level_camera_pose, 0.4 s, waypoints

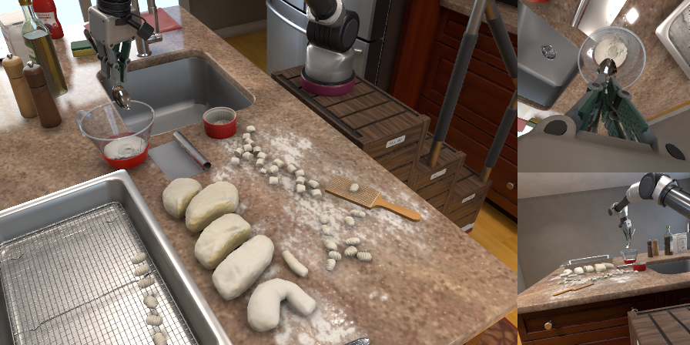R -317 436 874, -23 97 10, -58 -5 -81, 6. Camera 1570, 0 64 77, 100 1 0
R421609469477597510442495419006

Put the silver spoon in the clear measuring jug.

R416629468484599502442492419000
